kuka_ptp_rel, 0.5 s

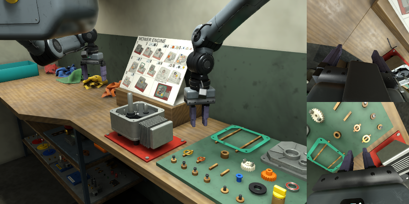R joints 83 65 -123 116 -55 -19 108, 331 -342 134, 0 0 -100, -46 89 0, 30. L joints 40 -7 25 59 -77 -111 60, 590 229 192, 0 0 -100, 0 -100 0, 94. Torso joints 656. Base. Camera -512 -499 521, 88 34 -34, 34 -94 -4

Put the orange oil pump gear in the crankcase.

R: PTP_REL {A1 -4.58, A2 15.67, A3 -2.07, A4 -7.38, A5 9.73, A6 3.70, A7 -26.86}
L: PTP_REL {A1 -0.05, A2 0.03, A3 -0.06, A4 -0.01, A5 -0.01, A6 0.07, A7 0.04}
